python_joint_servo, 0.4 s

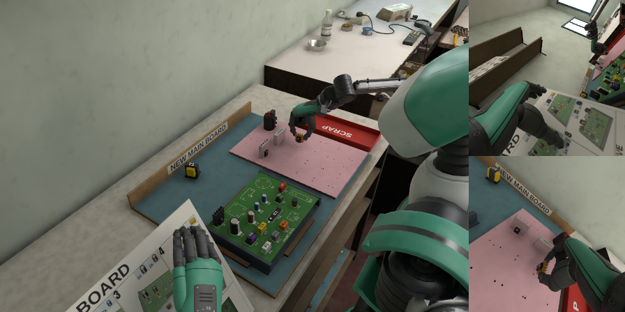R joints 80 80 -67 125 58 -63 48, 524 -279 69, 4 1 -100, 100 4 4, 11, tips 16 28 124, 15 65 125, 7 45 63, -10 41 57, -21 41 52. L joints 102 132 -90 129 0 45 65, 396 362 220, 74 -33 -59, -27 65 -71, 96, tips 15 12 123, 21 -106 124, 4 -106 125, -13 -107 122, -28 -104 102. Torso joints 149. Base. Camera 106 604 765, 48 -61 -63, -80 -60 -3
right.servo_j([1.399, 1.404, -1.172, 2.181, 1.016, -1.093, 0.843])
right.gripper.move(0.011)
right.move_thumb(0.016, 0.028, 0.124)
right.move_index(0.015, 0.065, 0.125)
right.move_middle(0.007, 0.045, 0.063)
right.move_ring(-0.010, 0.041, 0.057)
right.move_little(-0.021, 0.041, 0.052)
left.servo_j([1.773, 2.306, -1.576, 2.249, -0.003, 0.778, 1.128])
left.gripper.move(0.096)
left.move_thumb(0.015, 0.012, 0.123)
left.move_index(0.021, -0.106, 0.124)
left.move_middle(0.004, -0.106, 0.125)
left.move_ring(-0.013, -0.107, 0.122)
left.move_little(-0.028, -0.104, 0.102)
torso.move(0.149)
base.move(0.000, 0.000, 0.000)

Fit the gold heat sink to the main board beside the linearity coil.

right.servo_j([1.457, 1.393, -1.098, 2.220, 1.238, -1.108, 0.579])
right.gripper.move(0.000)
right.move_thumb(0.019, 0.055, 0.114)
right.move_index(0.020, 0.037, 0.114)
right.move_ring(-0.011, 0.042, 0.057)
right.move_little(-0.021, 0.041, 0.051)
